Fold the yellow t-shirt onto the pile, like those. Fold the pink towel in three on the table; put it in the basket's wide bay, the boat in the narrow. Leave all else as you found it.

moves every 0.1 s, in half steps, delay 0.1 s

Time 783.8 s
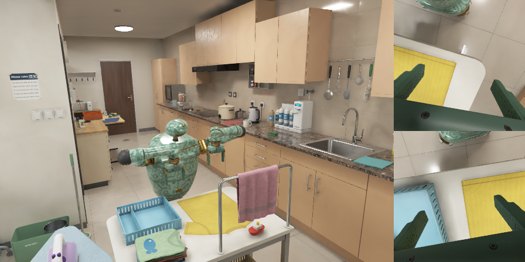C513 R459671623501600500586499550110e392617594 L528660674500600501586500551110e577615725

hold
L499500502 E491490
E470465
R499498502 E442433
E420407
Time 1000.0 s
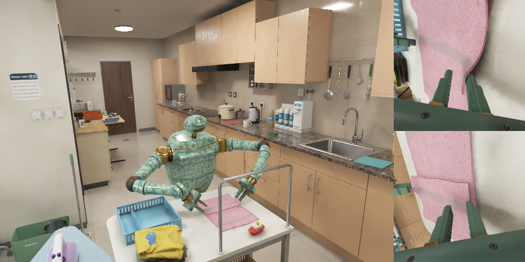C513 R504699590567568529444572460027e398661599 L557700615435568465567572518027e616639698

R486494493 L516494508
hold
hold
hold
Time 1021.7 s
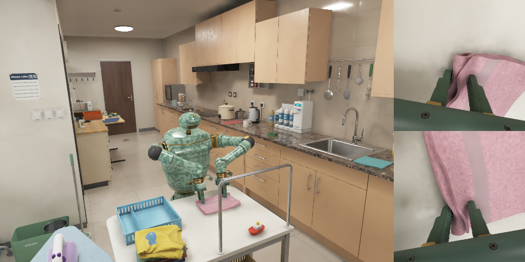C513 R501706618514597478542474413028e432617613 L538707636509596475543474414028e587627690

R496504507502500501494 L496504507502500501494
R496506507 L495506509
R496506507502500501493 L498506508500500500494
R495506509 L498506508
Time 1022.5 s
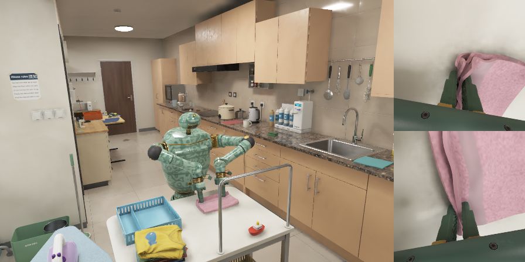C513 R500706620515596478542473413010e432617613 L537707638508596474542473413010e587627690

R495506504503500504495 L498506508
hold
R496506503
hold
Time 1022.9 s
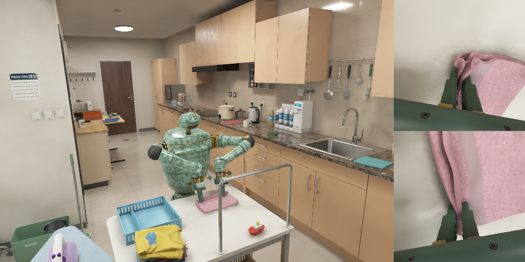C513 R500706621515596478542474413009e432617613 L536707639508596474542473413009e587627690

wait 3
R499494497 L503494499504498502500
R502480492 L505480494
R505470487 L506468488
R506464485502500501500 L507460486502500501500
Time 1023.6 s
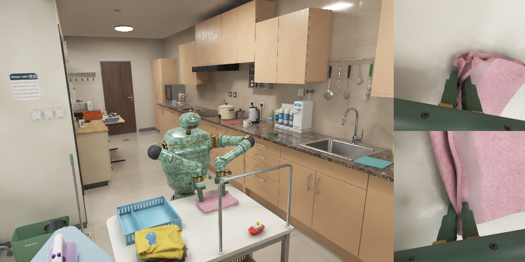C513 R500704620515597479542475413009e431616613 L537705639508597476543475413009e588626691

R506456485502500501500 L508454484504500502500
R507452486501500503500 L509450482
R507446486503502504500 L509446482504500500500
R506440485505504503500 L509438482505502503500
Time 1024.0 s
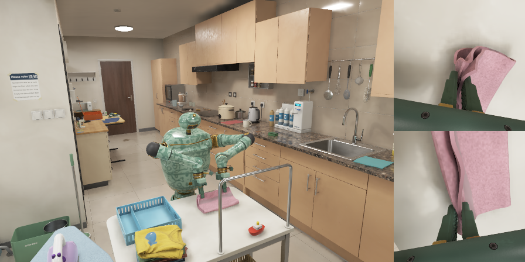C513 R502695617514597480542476413009e430612615 L538696635507597477543477413009e587621692

R506432485508506502500 L508430480507506504500
R508424484510506503500 L509424478509506505500
R506424488510506503500 L511424479509508505500
R505426491510508503500 L510426480508510506500
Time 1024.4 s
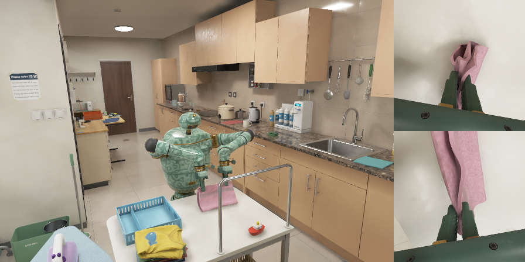C513 R503681613511598485540482410009e428606617 L541682630504598482541482410009e586614693

R499436502510520503500 L507434483506520505500
R495444513506530501500 L502444483505530503500
R491450527504536500500 L500450482506536501500
R487452538504538500500 L499452481504538500500
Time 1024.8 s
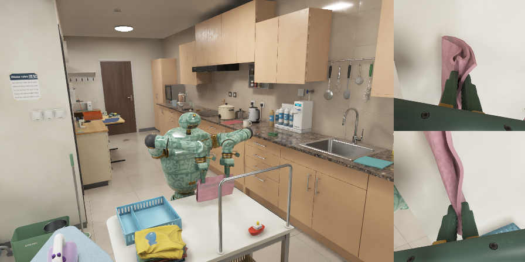C513 R504667613509599490527488405009e427600620 L542668626498599487528488405008e584611693

R485458542504538500500 L495458484504538502500
R487464543504538500500 L493464487504536502500
R490468540504536500500 L493470487502536501500
R493472535504534500500 L494472490502534501500
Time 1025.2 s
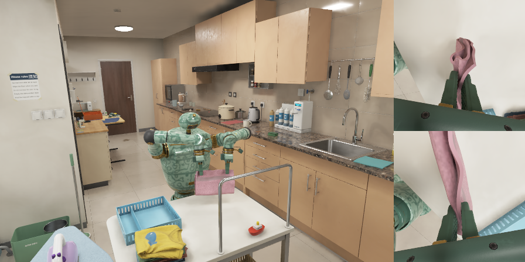C513 R501658622507599491500491400009e425595623 L542658622493599492501492400008e580610689

R496476534503534499500 L493476492501532498500
R500478534500532500500 L492478494501532498500
R503480533502530501500 L494480495501530498500
R504482531502528501500 L493482496500528500500
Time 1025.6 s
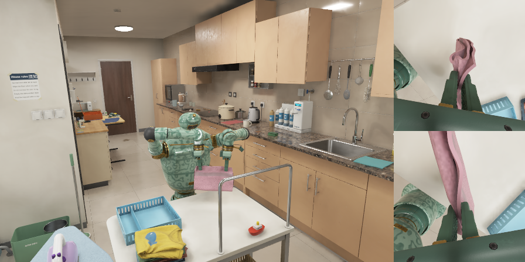C513 R500652629505599491476492403009e426591626 L540653620492600495477494403008e577610686

R505486530500526500500e511484517 L493486496500526500500
R506488528500526500500 L493488496500524500500
R507490526503524499500 L495490497501522498500
R506492523503520499500 L495492497501520498500
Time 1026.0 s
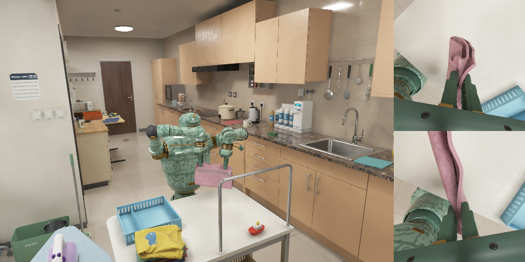C513 R502649635503600491458493409009e429588629 L539650619491600497459494409008e574611684

R503496515500512500500 L496496500500514500500
R502498505500506500500
hold
L500500500
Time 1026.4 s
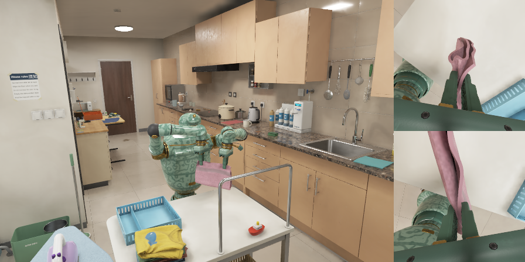C513 R503648638503600491450494414009e430587630 L538649618491600499451494413008e573611683

hold
hold
R498500504
L497498501
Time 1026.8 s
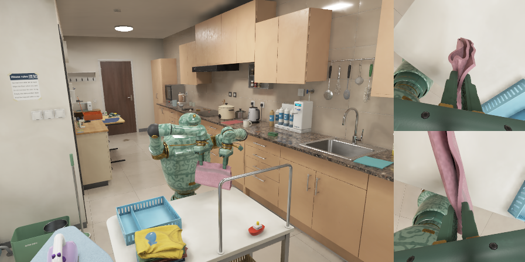C513 R503648638503600492450494414009e430587630 L538649618491600499451494413008e573611683

hold
R497498501
hold
hold
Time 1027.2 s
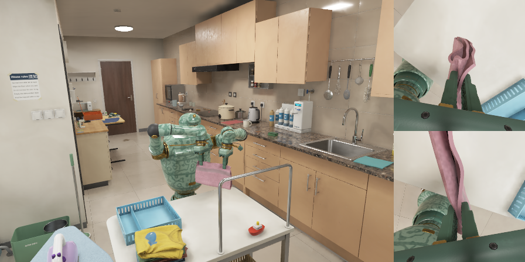C513 R503648639503600492450494414009e430587630 L538649618491600499451494413008e572611683

hold
hold
hold
hold
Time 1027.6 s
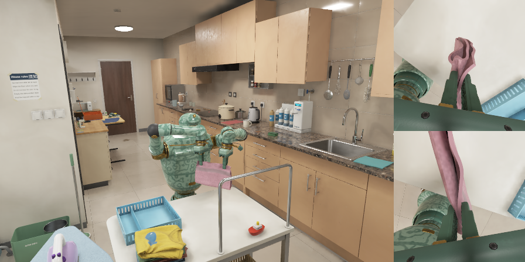C513 R502648639503600492450494414009e430587630 L538649618491600499451494413008e572611683

hold
hold
hold
hold
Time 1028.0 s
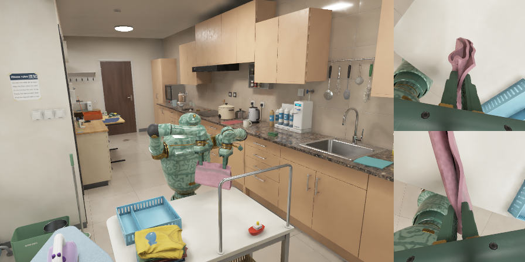C513 R502648639503600492450494414009e430587630 L538649618491600499451494413008e572611683

hold
hold
hold
hold
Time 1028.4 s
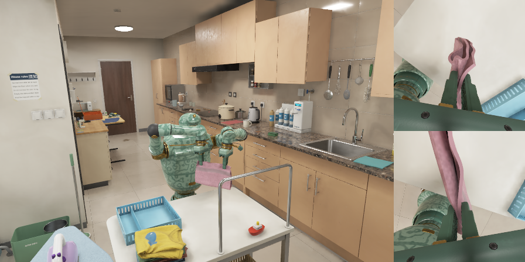C513 R502648639503600492450494414009e430587630 L538649618491600499451494413008e572611683

hold
hold
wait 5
B501499498
B503497494
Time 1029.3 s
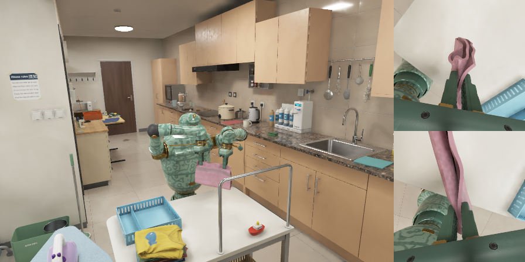C513 R502648639503600492450494414009e430587630 L538649618491600499451494413008e572611683

B505496489
B508494484
B510492479
B512490475
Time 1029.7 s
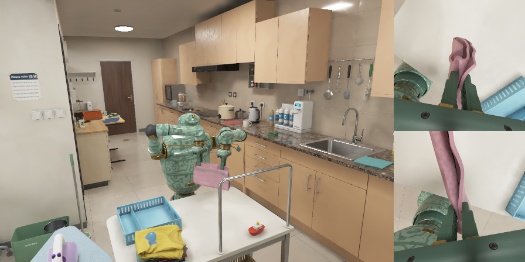C513 R499648635502600491447494415009e426587628 L534649614491600499448494415008e570611677

B514489472
B516487469
B517486465
B518485462
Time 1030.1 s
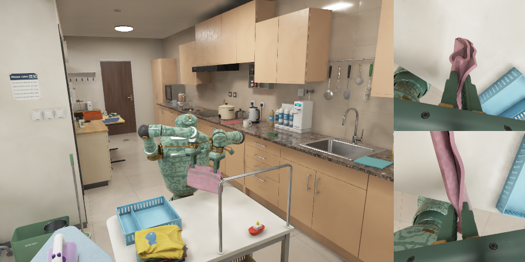C513 R488648625502600491440494420009e415587624 L521649601491600500441494419008e563611661

B519484460
B520483458
B521482457
B521482457
